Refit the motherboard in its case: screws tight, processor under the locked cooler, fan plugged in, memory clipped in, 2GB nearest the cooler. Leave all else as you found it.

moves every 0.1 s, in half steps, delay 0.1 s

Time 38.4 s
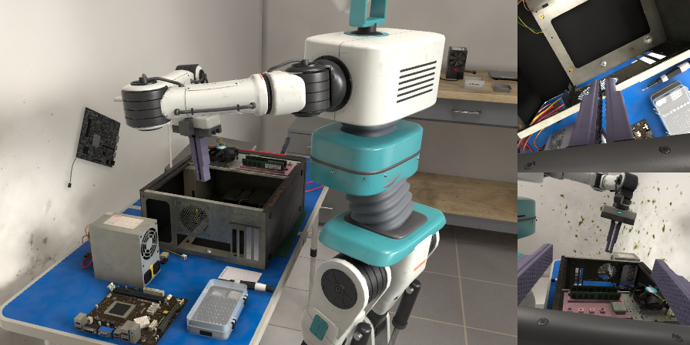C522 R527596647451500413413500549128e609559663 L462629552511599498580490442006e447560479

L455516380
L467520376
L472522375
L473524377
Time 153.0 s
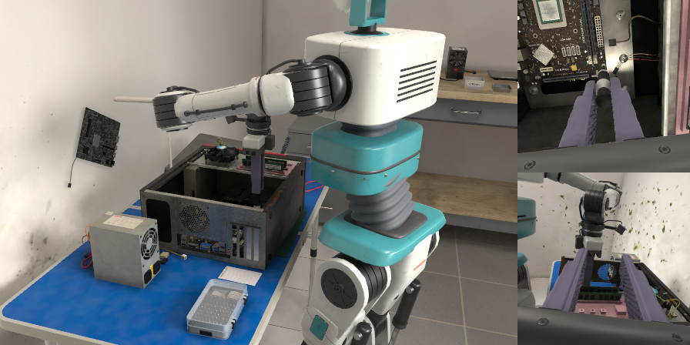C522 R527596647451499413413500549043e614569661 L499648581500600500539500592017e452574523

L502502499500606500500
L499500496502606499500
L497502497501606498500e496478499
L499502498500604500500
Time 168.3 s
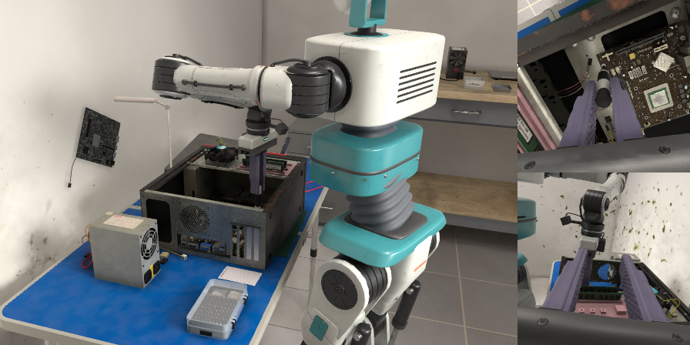C522 R527596647451499413413500549043e614570661 L499649581500600500438500422017e452557528

L499500498502606499500e504486505
L500500500502606499500
L499500502500598500500
L498500501500560500500
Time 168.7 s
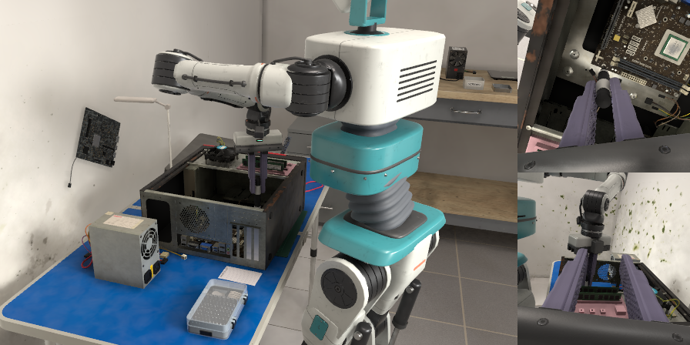C522 R527596647451499413413500549043e614569661 L499649581501600500401501490017e452554528

L502500499501522502500
hold
L500500500500500500500
hold
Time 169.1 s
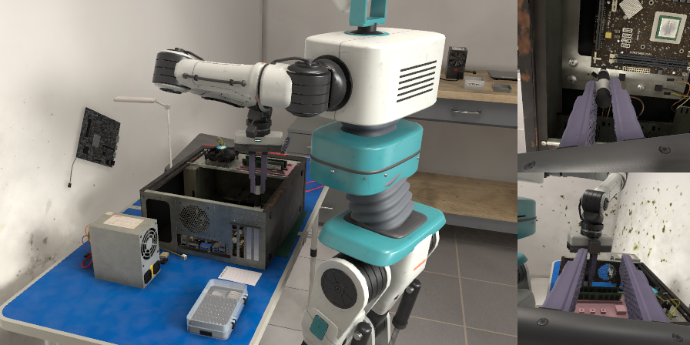C522 R527596647451499413413500549043e614569661 L499649581500600500400500508017e452554529

hold
hold
hold
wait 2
L502494499
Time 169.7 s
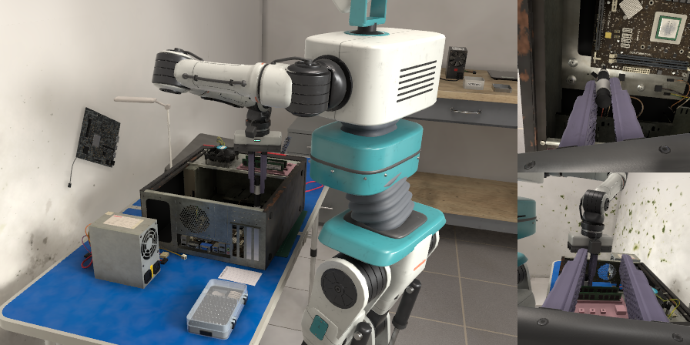C522 R527596647451499413413500549043e614569661 L499649581500600500400500508017e452554529

L502488499500492500500
L500490500500454500500
L498496501500416500500
L500500500500400500500
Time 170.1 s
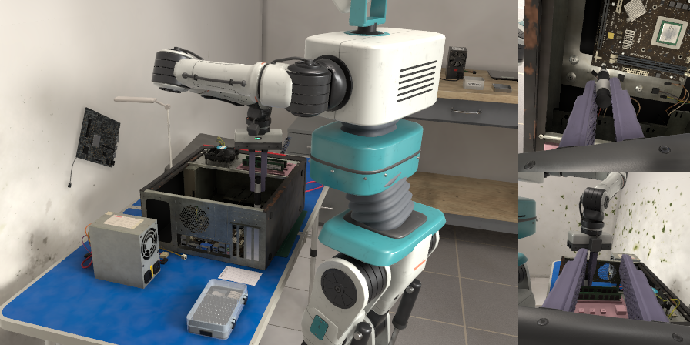C522 R527596647451499413413500549043e614569661 L499647581500600500400500493017e452553529

L500502500500396500500e498508499
L500500500500394500500
L500498500500394500500
L500500500500394500500e499508498
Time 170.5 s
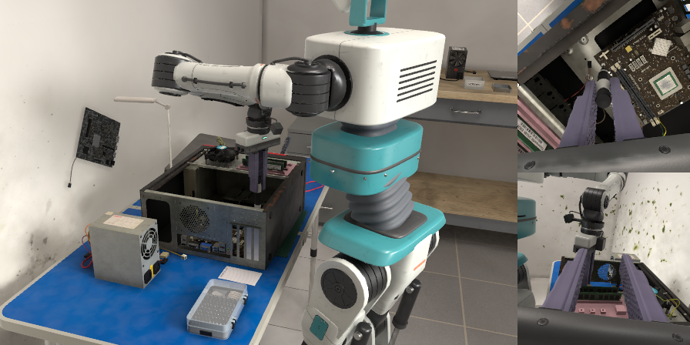C522 R527596647451499413413500549043e614569661 L499647581500600500435500424017e452555528

L500502500500394500500
L500500500500396500500
L500498500500396500500
L500500500500394500500e499506498
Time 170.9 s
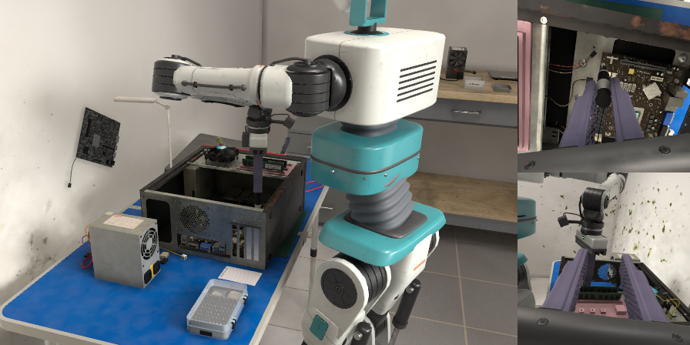C522 R527596647451499413413500549043e614569661 L499647581500600500509500400017e451558527

L500500500500394500500
L501500502500396500500
L501500502500396500500
L500500500500394500500
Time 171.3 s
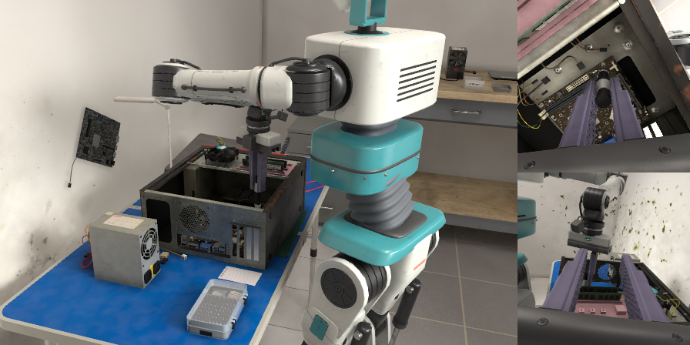C522 R527596647451499413413500549043e614569661 L499647581500600500578500437017e451560527

L500500500500394500500
L500500500500396500500e499508496
L498500499500396500500
L499498498500394500500
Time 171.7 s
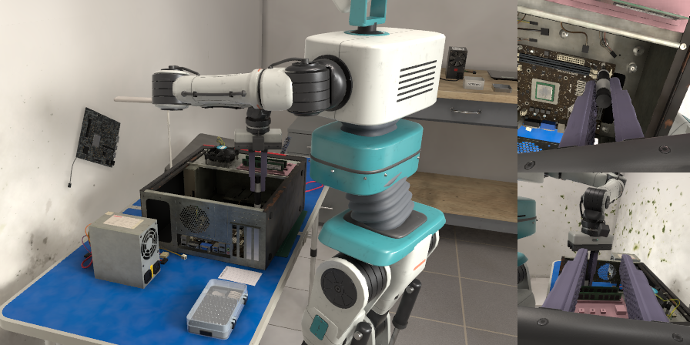C522 R527596647451499413413500549043e614569661 L499647581501600500599499512017e451563526

L499498498500394500500
L501500502498394501500
L501500502498402501500
L502500499501440502500e500502500
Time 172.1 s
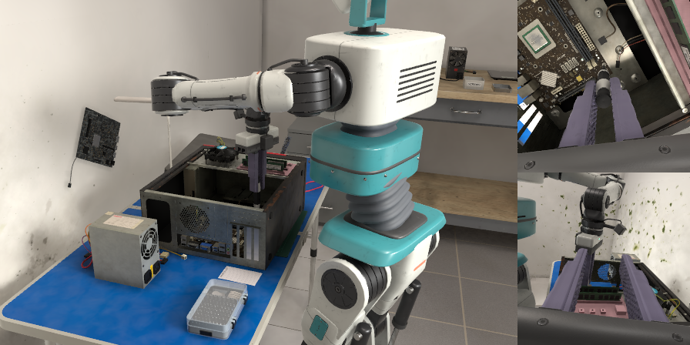C522 R527596647451499413413500549043e614569661 L499647581501600500560500580017e451566524

L502500499501480502500
hold
hold
L500502500
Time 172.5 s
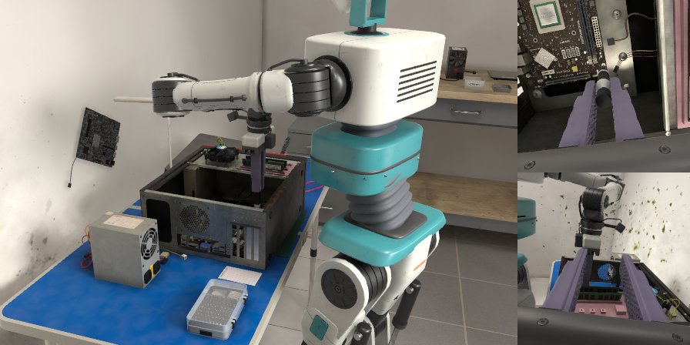C522 R527596647451499413413500549043e614569661 L499647581500600500536500593017e451567525

L499506498
L499508498
L500506500
L500504500
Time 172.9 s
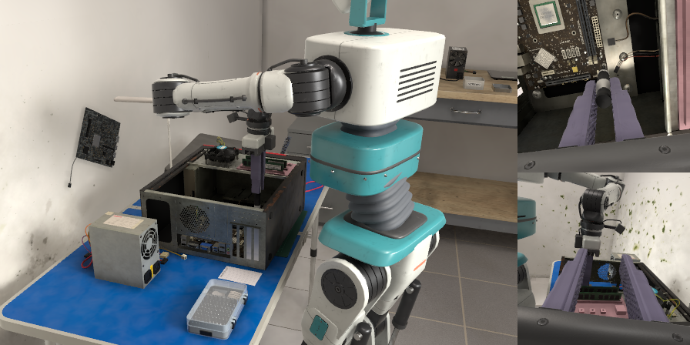C522 R527596647451499413413500549043e614569661 L499648581500600500537500593017e451567525

L500504500500506500500
L498502501499544498500
L498502501499584498500
L500502500500602500500
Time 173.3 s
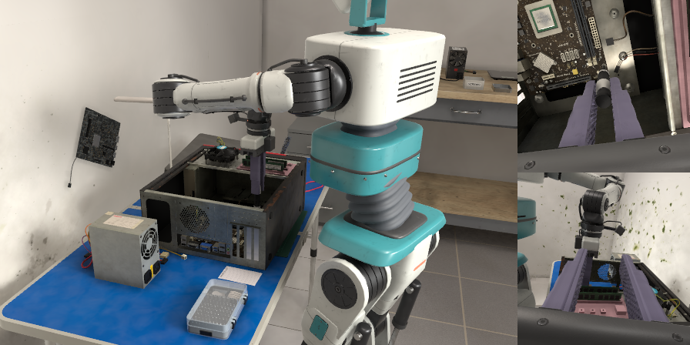C522 R527596647451499413413500549043e614569661 L499649581500600500549500587017e451567525

L501502498502606501500
L499502498502606499500e499480502
L499502498500604500500
L501502502498604501500
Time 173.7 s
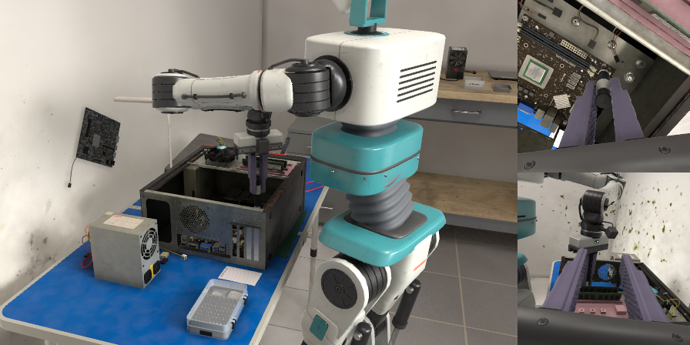C522 R527596647451499413413500549043e614569661 L499649581500600501597500526017e451564525

L499502498500606500500
L499502498500606500500
L499500498500606500500
L500500500498606501500e503480511
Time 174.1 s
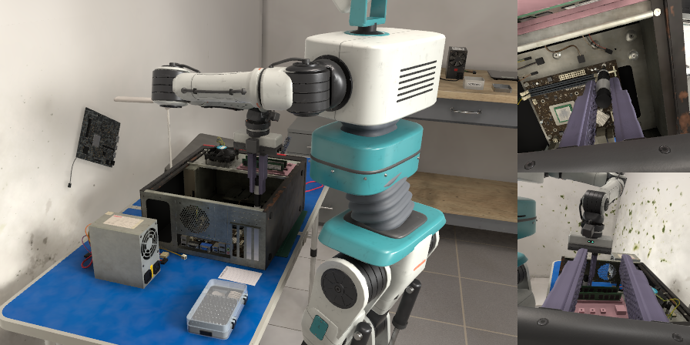C522 R527596647451499413413500549043e614569661 L499649581500600501586500449017e451561526

L501502502498606501500
L500502500500606500500
L500500500500604500500
L500502500500604500500
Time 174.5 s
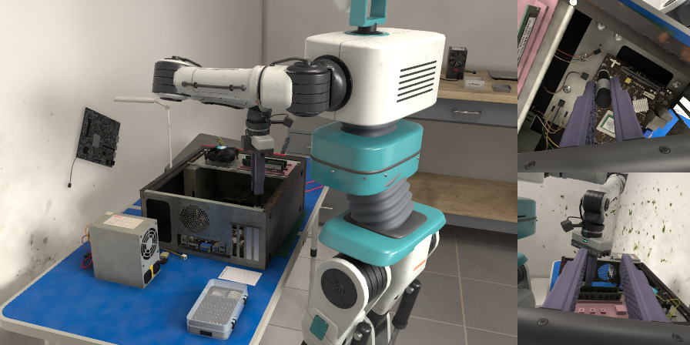C522 R527596647451499413413500549043e614569661 L499649581500600500523500403017e452558528

L499502498500606500500
L499500498500606500500
L500502500500604500500e502486508
L500502500500604500500
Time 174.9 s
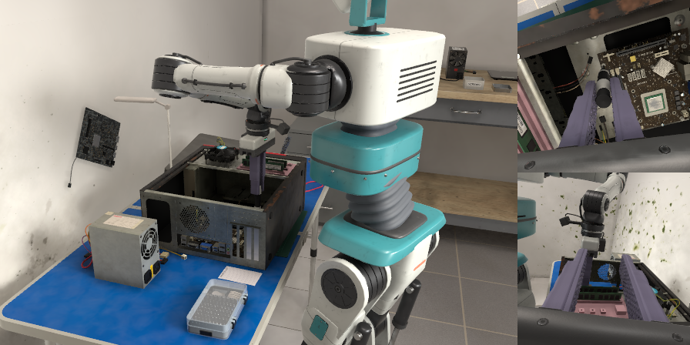C522 R527596647451499413413500549043e614569661 L499649581500600500446501416017e452556528

L498500501500606500500
L499500502500606500500
L502500499501598502500
L502500499501560502500
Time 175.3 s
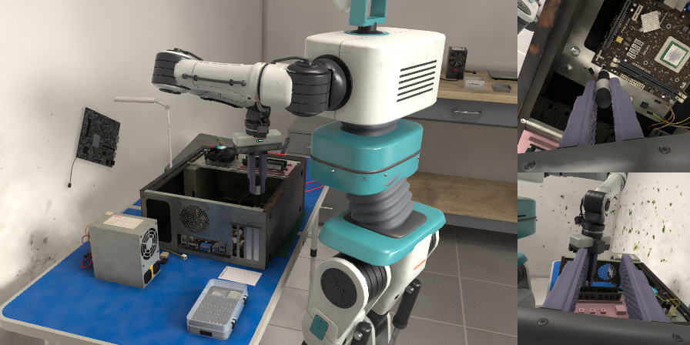C522 R527596647451499413413500549043e614569661 L499649581501600500402501480017e452554529

L500500500500522500500
hold
hold
hold
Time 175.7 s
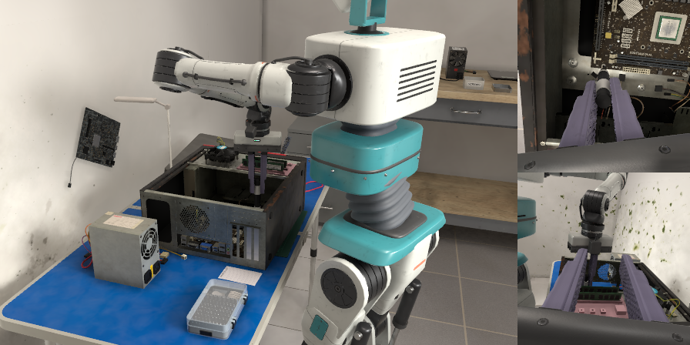C522 R527596647451499413413500549043e614569661 L499649581500600500400500508017e452553529

hold
hold
hold
L500494500
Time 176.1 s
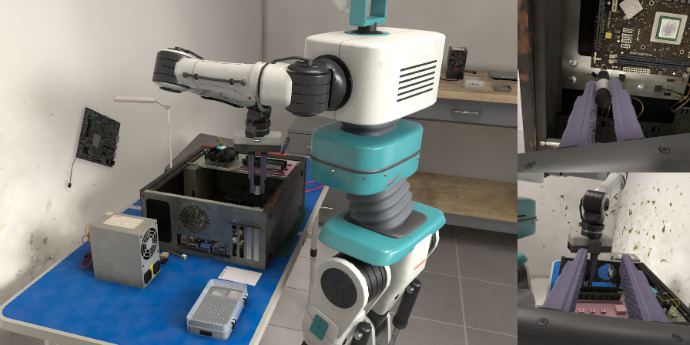C522 R527596647451499413413500549043e614569661 L499649581500600500400500508017e452553529

L500490500500492500500
L500492500500456500500
L498496501500416500500e499498498
L500500500500398500500
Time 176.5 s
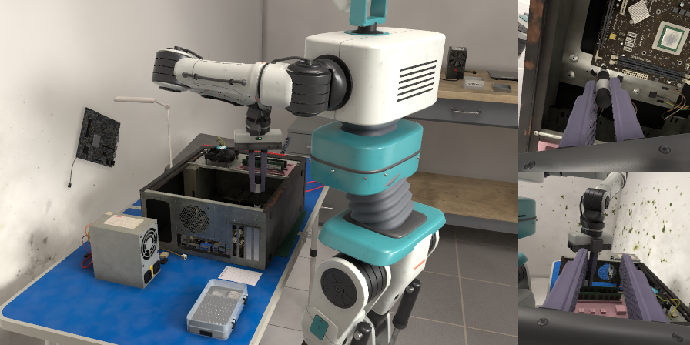C522 R527596647451499413413500549043e614569661 L499648581500600500401500484017e452553529

L500500500500396500500
L500500500500394500500
L502500499500394500500
L501500498500394500500e499506498
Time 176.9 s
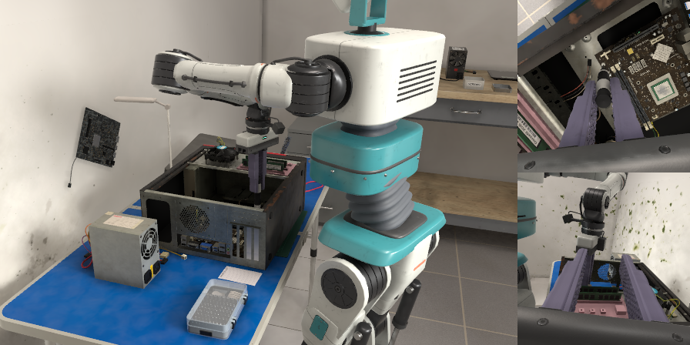C522 R527596647451499413413500549043e614569661 L499647581500600500443500418017e452554528

L500500500500396500500
L499500502500396500500
L501500502500394500500
L500500500500394500500
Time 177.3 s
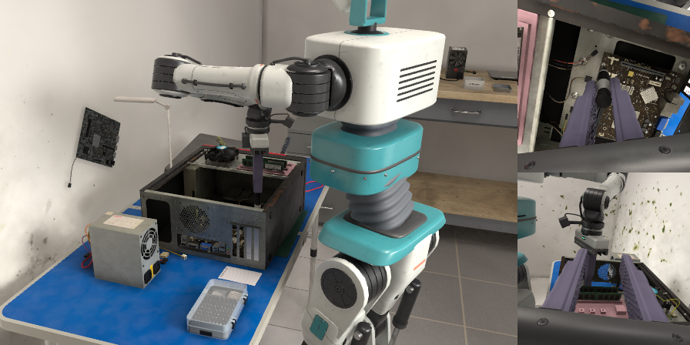C522 R527596647451499413413500549043e614569661 L499648581500600500519500402017e452556528

L500498500500394500500e499504498
L500498500500396500500
L502500499500396500500
L501502498500394500500
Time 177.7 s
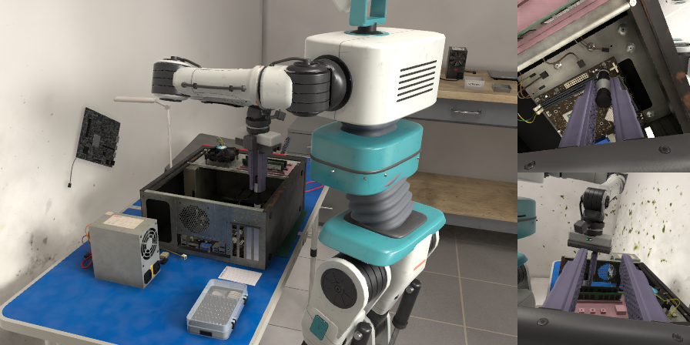C522 R527596647451499413413500549043e614569661 L499647581500600500584500445017e451558527

L500500500500394500500
L500498500500396500500e499508496
L499500498500396500500
L498500501500394500500
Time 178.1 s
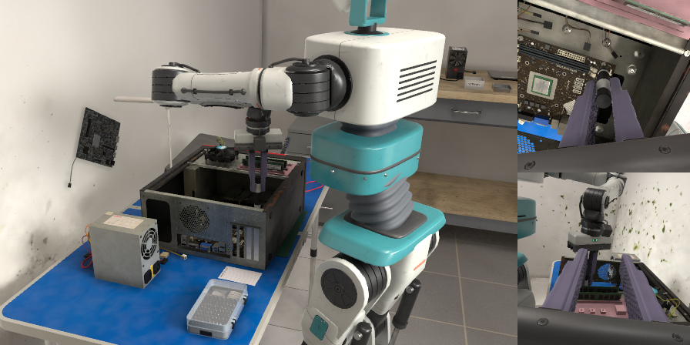C522 R527596647451499413413500549043e614569661 L499647581500600500598500522017e451561526

L500500500500394500500
L501500502498394501500e503512503
L501500504498402501500
L500500500500440500500
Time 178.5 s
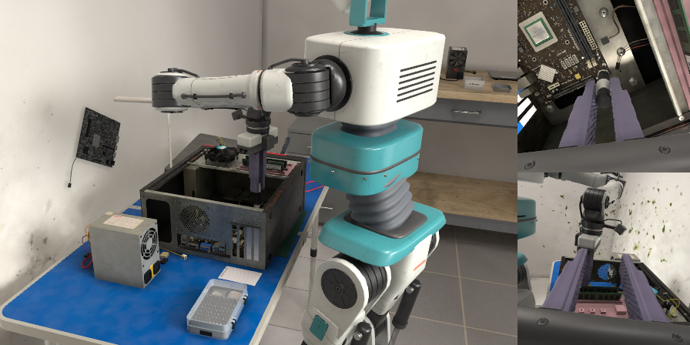C522 R527596647451499413413500549043e614569661 L499647581500600500552500585017e451564525

L499500498500480500500
hold
L500500500500500500500
hold
L500502500
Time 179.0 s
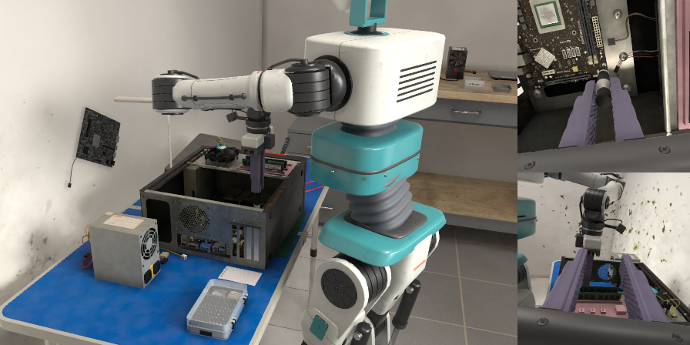C522 R527596647451499413413500549043e614569661 L499648581500600500536500593017e451565525

L501504502
L501504502
L500504500
L500504500
